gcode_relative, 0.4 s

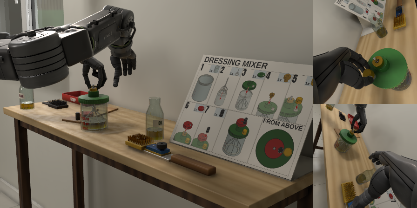R 446 -318 209, 7 7 -100, 70 71 10, 81, tips 13 -25 94, 17 104 95, 3 104 96, -11 105 93, -24 99 76. L 556 -26 145, -1 -1 -100, -64 77 0, 16, tips 13 -25 104, 20 -53 105, 5 -54 105, -9 -36 47, -18 -35 43. Base. Camera -256 -1255 394, 65 73 -21, 74 -67 1

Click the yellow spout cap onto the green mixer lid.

T2 G91 G1 X0.4 Y1.3 Z-3.9 A0.0 B0.0 C0.0 S0.5
